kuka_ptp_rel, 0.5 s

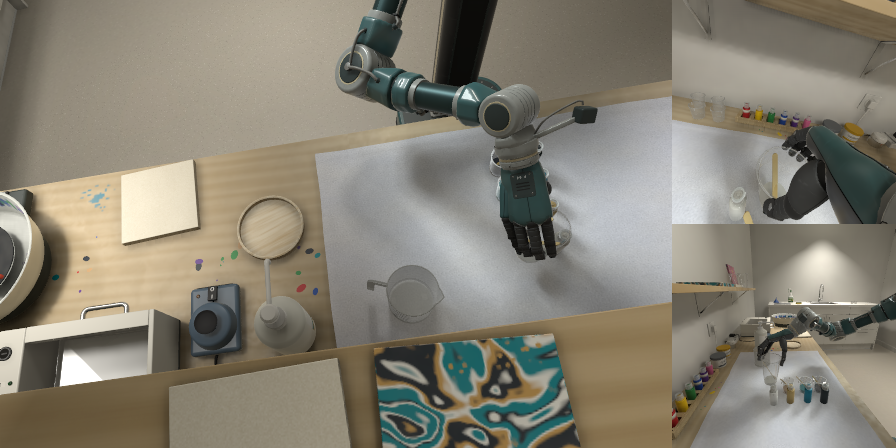R joints 48 32 -42 100 -152 71 -114, 663 -76 158, 24 37 -90, 95 -25 15, 72, tips 15 4 125, 21 93 125, 4 91 125, -12 88 122, -27 89 109. Torso joints 617. Camera 918 -386 930, -39 -6 -92, 12 99 -11

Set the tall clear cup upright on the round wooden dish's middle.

PTP_REL {A1 0.30, A2 7.27, A3 6.00, A4 8.06, A5 0.79, A6 10.40, A7 6.20}
GRIP(57.8)
